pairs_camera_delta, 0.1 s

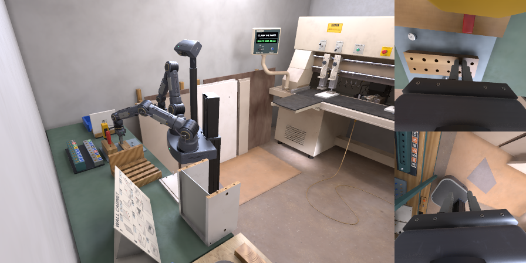R -315 -88 2193, 1 90 43, 48 -38 79, 34. L -605 86 1913, 1 90 43, -57 -35 74, 6. Base. Camera 946, -1 -90 -43

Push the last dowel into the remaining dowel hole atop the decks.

R: position x=+0 y=+0 z=+0 rotation rx=+0.0 ry=+0.0 rz=+0.1 | L: position x=+0 y=-8 z=-4 grip=-6 | base forward=+0 left=+0 turn_left=+0.0
